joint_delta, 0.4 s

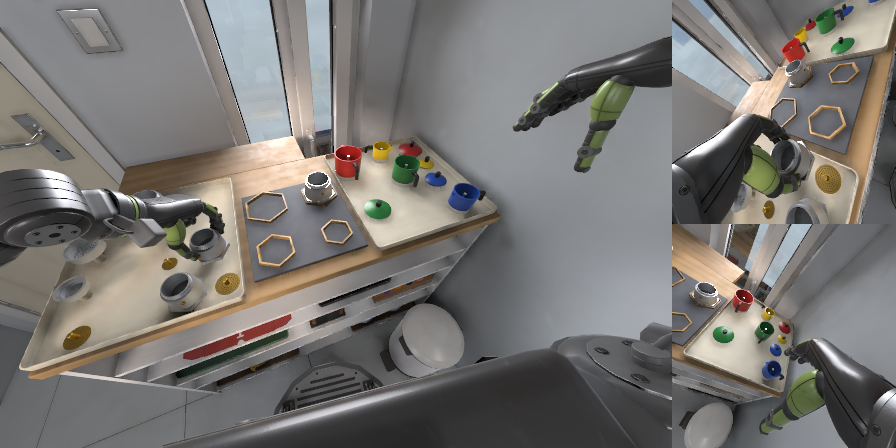R joints 46 93 -2 116 97 -96 26, 343 -409 313, 0 0 -100, 100 0 0, 96, tips 15 -12 123, 21 106 124, 4 106 125, -13 107 122, -28 104 102. L joints 91 69 -83 133 74 -64 38, 402 187 135, 0 -1 -100, -87 50 -1, 51, tips 15 -13 125, 24 -79 125, 6 -79 125, -10 -42 56, -22 -42 51. Torso joints 407. Base. Camera 96 -16 501, 62 -13 -77, -20 -98 0

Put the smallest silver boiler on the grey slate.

R501500499500500500500500 L495309486424482511501486t502477496i499512499m500511498r500500500l500500500 B500500500
